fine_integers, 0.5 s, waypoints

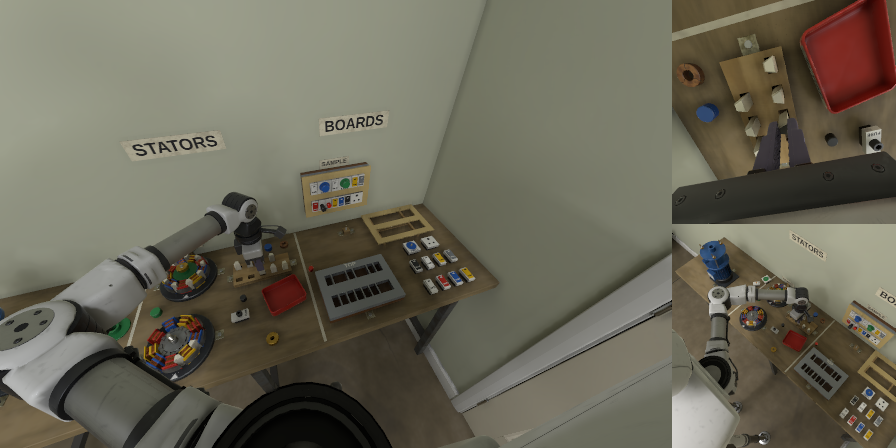R 744 55 59, -1 1 -100, -100 0 1, 11. Base. Camera 249 -26 643, 69 -23 -68, -32 -95 0
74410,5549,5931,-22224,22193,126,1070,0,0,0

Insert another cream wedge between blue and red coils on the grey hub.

71293,9354,11925,-26071,17477,113,0,29,-49,-3
